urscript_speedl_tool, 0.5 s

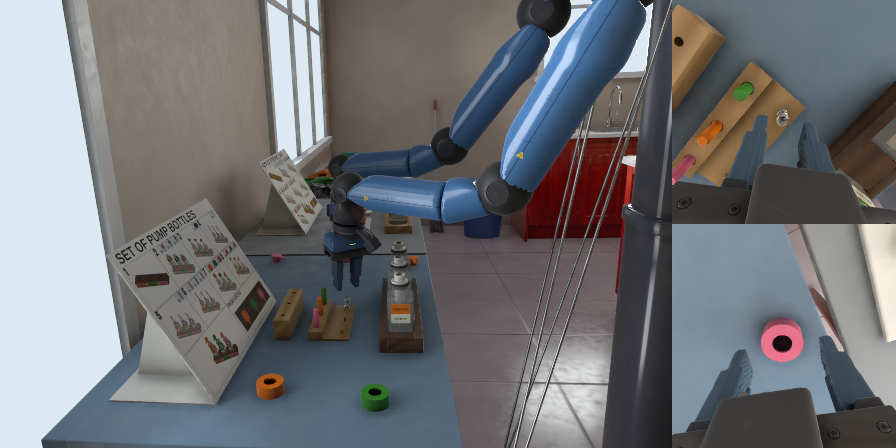R 4 440 1453, -1 100 0, 36 0 93, 66. L 4 425 1086, -7 99 16, 91 0 41, 32. Base. Camera 499, -1 26 97, 100 5 0

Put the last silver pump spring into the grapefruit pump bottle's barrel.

speedl(in_tool([0.000, 0.000, 0.000, 0.00, 0.00, 0.00]), a=5) # right
rq_move(75) # right
speedl(in_tool([-0.011, -0.001, 0.068, 0.00, 0.00, 0.02]), a=5) # left
rq_move(255) # left
set_base([0.000, 0.000, 0.000])
